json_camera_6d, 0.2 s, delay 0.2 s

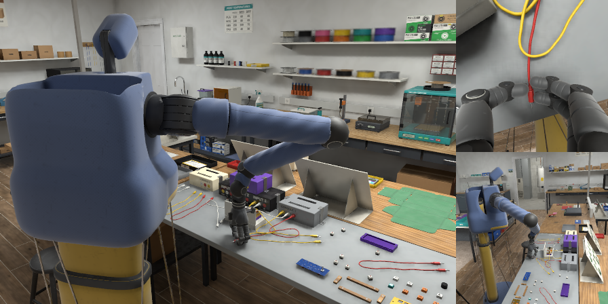R 51 413 1659, 2 95 30, 39 27 -88, 5, tips 0 -17 158, 15 5 160, -15 14 160. Base. Camera 890, -1 -95 -30
{"arm": {"position": [0.051, 0.413, 1.659], "rotation": [0.920, -0.130, 0.371, 0.393, 0.268, -0.880], "gripper": 0.005, "thumb": [0.000, -0.017, 0.158], "index": [0.015, 0.005, 0.160], "middle": [-0.015, 0.014, 0.160]}, "base": [0.000, 0.000, 0.000]}

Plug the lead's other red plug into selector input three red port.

{"arm": {"position": [0.051, 0.412, 1.658], "rotation": [0.919, -0.129, 0.372, 0.393, 0.269, -0.879], "gripper": 0.000, "thumb": [0.000, -0.013, 0.157], "index": [0.015, 0.004, 0.159], "middle": [-0.015, 0.011, 0.159]}, "base": [0.000, 0.000, 0.000]}
